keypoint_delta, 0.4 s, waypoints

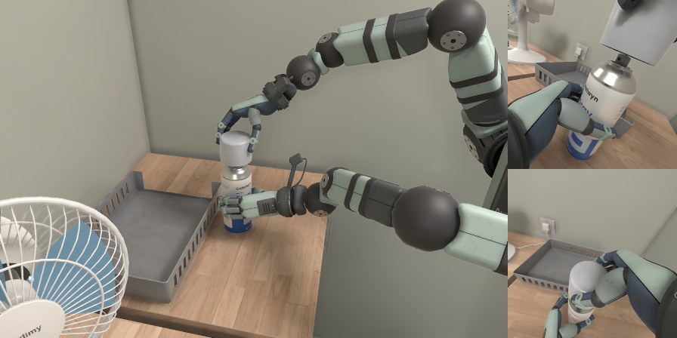R -38 399 746, -27 81 -53, -89 -1 45, 61, tips 13 4 105, 17 77 105, 3 78 105, -11 74 102. L -43 536 746, -58 34 74, 79 2 61, 61, tips 15 1 105, 18 -72 105, 4 -74 105, -10 -73 102. Camera 1494, 0 53 85, 100 0 0

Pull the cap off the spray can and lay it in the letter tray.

R498479501488500507515501493t501544489i499474497m501486498r500494500 L498502499490501491513503509t497460497i498527495m499514497r500508500
